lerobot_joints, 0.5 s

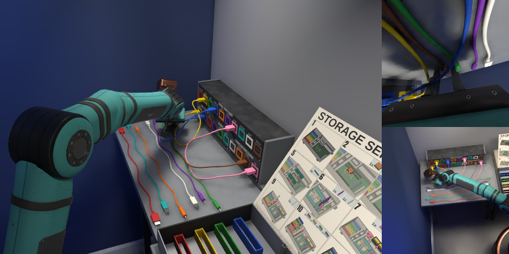R joints 5 22 88 31 30 -43, 1010 -18 16, 68 21 -70, -29 96 0, 26. Camera -97 -401 641, 85 23 -48, 27 -96 2
{"j1.pos": 4.6, "j2.pos": 22.2, "j3.pos": 87.9, "j4.pos": 31.1, "j5.pos": 30.3, "j6.pos": -43.0, "grip.pos": 23}

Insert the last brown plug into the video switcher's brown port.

{"j1.pos": 5.4, "j2.pos": 22.3, "j3.pos": 87.7, "j4.pos": 35.1, "j5.pos": 32.6, "j6.pos": -49.5, "grip.pos": 23}
